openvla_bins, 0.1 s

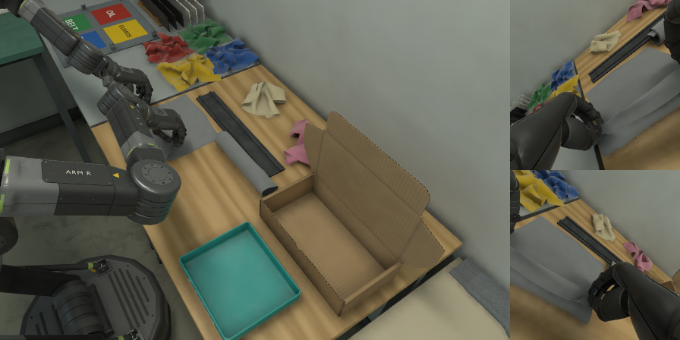R -243 -87 1117, 1 65 76, 84 -42 34, 0, tips 17 46 121, 21 60 125, 4 58 124, -12 54 121, -28 56 109. L -354 -211 1224, 2 65 76, -84 42 -34, 0, tips 16 -46 121, 24 -57 125, 4 -56 124, -13 -51 122, -28 -54 109. Base. Camera 841, 0 -65 -76

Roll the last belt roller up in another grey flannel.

130 127 130 128 128 128 0 128 128 128 128 128 128 128 128 128 128 128 128 128 128 128 130 128 130 128 128 128 0 128 128 128 128 128 128 128 128 128 128 128 128 128 128 128 128 128 128
